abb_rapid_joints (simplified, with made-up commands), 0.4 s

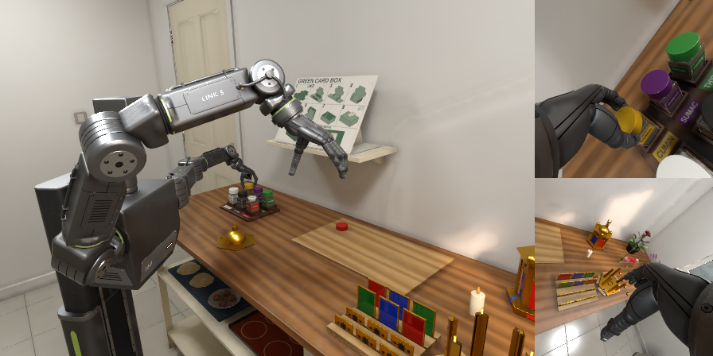R joints 151 15 -130 65 126 -73 36, 568 -108 1299, 0 0 -100, 100 0 0, 81, tips 13 -10 103, 18 89 104, 3 90 105, -11 90 102, -24 88 86. L joints 93 108 -90 37 111 -63 -44, 156 840 953, -1 0 -100, -84 -54 1, 42, tips 13 -11 105, 20 -65 105, 5 -66 105, -8 -34 48, -18 -34 44. Torso joints 671. Base. Camera 619 -786 1491, -21 93 -29, 98 20 -5
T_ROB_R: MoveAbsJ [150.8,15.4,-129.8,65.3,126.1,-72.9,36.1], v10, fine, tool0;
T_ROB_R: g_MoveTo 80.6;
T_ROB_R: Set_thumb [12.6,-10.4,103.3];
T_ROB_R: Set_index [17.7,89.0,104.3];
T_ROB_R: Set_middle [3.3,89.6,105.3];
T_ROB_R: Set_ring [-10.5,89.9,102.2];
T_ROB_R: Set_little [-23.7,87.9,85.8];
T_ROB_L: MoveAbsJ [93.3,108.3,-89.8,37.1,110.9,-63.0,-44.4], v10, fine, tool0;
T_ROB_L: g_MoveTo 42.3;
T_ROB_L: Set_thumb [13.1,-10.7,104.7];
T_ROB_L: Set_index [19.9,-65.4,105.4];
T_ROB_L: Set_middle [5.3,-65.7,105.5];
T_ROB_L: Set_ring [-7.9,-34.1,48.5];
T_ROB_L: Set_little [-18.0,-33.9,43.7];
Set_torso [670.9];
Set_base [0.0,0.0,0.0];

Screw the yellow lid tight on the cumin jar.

T_ROB_R: MoveAbsJ [150.8,15.5,-129.8,65.3,126.1,-72.9,36.1], v10, fine, tool0;
T_ROB_L: MoveAbsJ [78.0,115.6,-88.3,58.8,94.9,-48.7,6.3], v300, fine, tool0;
T_ROB_L: g_MoveTo 48.5;
T_ROB_L: Set_thumb [13.2,-7.8,104.8];
T_ROB_L: Set_index [19.4,-68.8,105.4];
T_ROB_L: Set_middle [5.3,-69.3,106.0];
T_ROB_L: Set_ring [-8.0,-33.7,49.8];
T_ROB_L: Set_little [-18.0,-33.9,44.7];
Set_base [0.0,0.1,0.0];
